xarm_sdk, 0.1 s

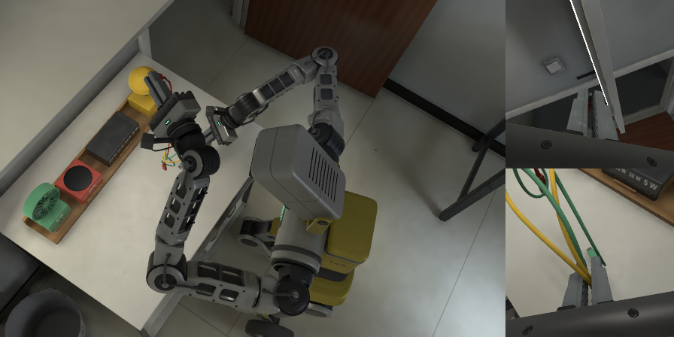R 401 -205 126, 54 41 -73, 63 -78 2, 6. L 475 -68 630, 73 -68 9, -43 -36 83, 7. Base. Camera 214 473 1516, 0 -42 -91, -96 -27 12
right.set_servo_cartesian([400.9, -205.2, 126.0, 178.2, -42.7, 40.1])
right.set_gripper_position(49)
left.set_servo_cartesian([474.8, -67.6, 630.3, 84.1, -33.6, 50.6])
left.set_gripper_position(52)
base.move(0.0, 0.0, 0.0)

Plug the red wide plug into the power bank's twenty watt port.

right.set_servo_cartesian([400.8, -205.1, 126.0, 178.2, -42.8, 40.1])
right.set_gripper_position(48)
left.set_servo_cartesian([474.8, -67.6, 630.4, 84.1, -33.5, 50.6])
left.set_gripper_position(1)
